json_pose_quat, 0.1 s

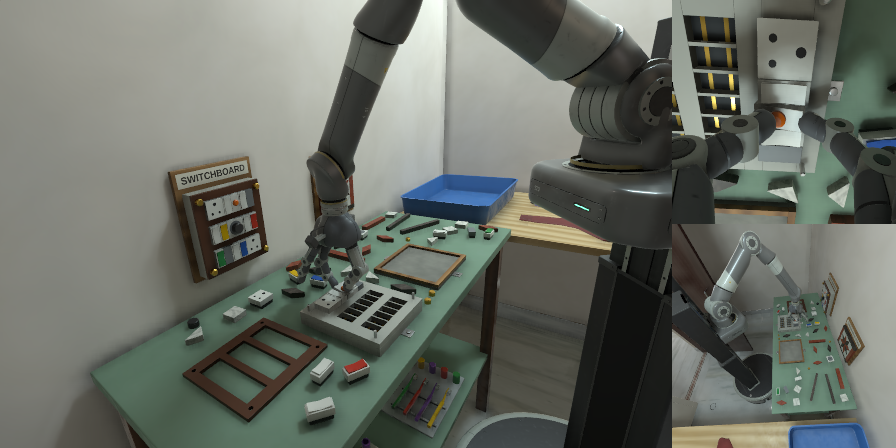R 548 -132 887, -1 1 -100, 79 -62 -2, 19, tips 0 -19 173, 30 104 172, 0 23 178, -30 101 173. Base. Camera 532 602 1291, 2 -94 -33, -100 0 -8
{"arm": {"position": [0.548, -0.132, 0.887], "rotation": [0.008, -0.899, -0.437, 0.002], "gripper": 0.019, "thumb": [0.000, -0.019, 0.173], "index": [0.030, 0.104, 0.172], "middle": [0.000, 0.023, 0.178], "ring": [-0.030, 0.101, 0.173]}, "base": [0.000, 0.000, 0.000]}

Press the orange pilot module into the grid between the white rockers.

{"arm": {"position": [0.547, -0.131, 0.870], "rotation": [0.000, -0.899, -0.438, 0.001], "gripper": 0.004, "thumb": [0.000, 0.016, 0.155], "index": [0.030, 0.100, 0.174], "middle": [0.000, -0.035, 0.139], "ring": [-0.030, 0.097, 0.176]}}
